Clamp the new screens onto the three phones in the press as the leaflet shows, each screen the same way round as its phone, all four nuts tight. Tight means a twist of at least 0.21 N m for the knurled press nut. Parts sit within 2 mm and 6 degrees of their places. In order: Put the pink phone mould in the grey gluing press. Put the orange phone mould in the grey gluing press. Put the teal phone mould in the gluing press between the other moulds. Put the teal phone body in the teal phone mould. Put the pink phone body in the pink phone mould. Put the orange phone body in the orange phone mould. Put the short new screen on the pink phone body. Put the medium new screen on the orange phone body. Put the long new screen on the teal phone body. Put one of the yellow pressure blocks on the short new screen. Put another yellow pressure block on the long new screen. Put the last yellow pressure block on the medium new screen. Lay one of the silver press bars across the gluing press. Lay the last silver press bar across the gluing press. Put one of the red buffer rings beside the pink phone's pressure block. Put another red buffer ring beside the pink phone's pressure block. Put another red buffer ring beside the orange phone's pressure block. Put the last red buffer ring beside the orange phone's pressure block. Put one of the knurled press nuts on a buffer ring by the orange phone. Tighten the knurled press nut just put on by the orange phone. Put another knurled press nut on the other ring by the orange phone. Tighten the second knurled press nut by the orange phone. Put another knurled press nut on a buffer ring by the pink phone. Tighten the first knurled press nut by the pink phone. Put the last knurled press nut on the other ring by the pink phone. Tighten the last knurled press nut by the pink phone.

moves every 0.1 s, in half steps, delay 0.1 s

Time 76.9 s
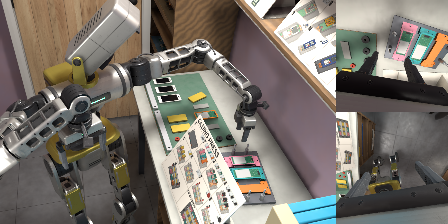C541 R451702423500600500422501438110e396681390 L592769524500600499514499401064e545701574

L445488619500496502500e411544585
L443498619500496502500e403544574
L443504619502496502500e402534562
L445510617502496500500e401526552
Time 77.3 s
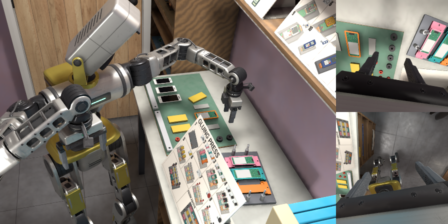C541 R451702424500600500422501438110e396681390 L580766549500600499517499402064e526710592

L445522617502496500500e403518542
L447536611500496502500e408514532
L454550597500496502500e423512521
L465566576500496500500e441512512
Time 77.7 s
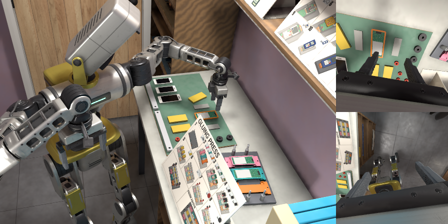C541 R451702423500600500422501438110e396681390 L569772573500600499520499402064e505715602

L477574553502496500500e466516504
L484572531502494500500e484518499
L493562514e494516498
L498548506e500514496
